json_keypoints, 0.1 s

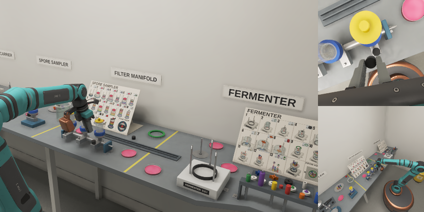R 427 208 138, 26 3 -97, 17 -99 1, 23. Base. Camera -167 -1050 745, 62 72 -33, 76 -64 3
{"arm": {"points": [395.5, 204.0, 254.3, 423.1, 229.0, 138.2, 430.2, 186.9, 138.7]}, "base": [0.0, 0.0, 0.000]}

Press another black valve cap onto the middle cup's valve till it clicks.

{"arm": {"points": [375.8, 274.7, 228.4, 402.1, 294.2, 112.5, 408.7, 275.1, 112.6]}, "base": [0.0, 0.1, 0.000]}
